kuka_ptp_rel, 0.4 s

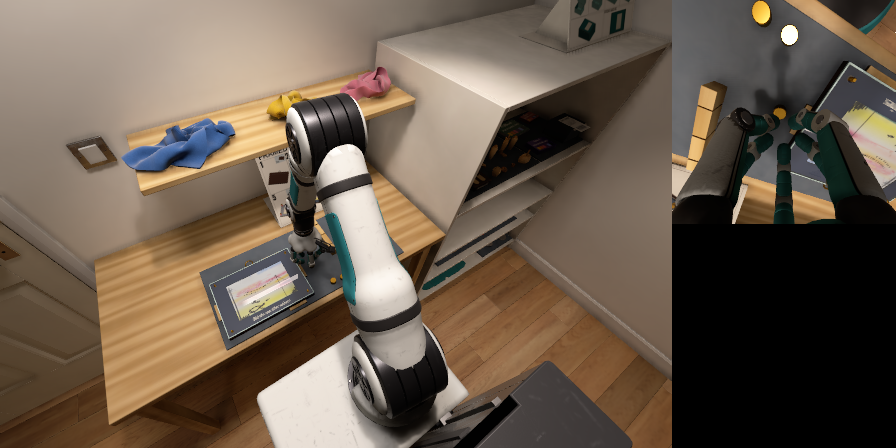R joints 8 42 113 0 25 -70, 529 -66 71, 0 0 -100, 47 88 0, 28, tips 0 -22 147, 21 -7 147, 13 18 147, -13 18 147, -21 -7 146. Torso joints 769. Base. Head -32 50. Camera 8 146 911, 54 -34 -77, -53 -85 0

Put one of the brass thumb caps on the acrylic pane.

PTP_REL {A1 1.14, A2 3.66, A3 -0.93, A4 -0.04, A5 -2.73, A6 -1.10}
GRIP(28.0)
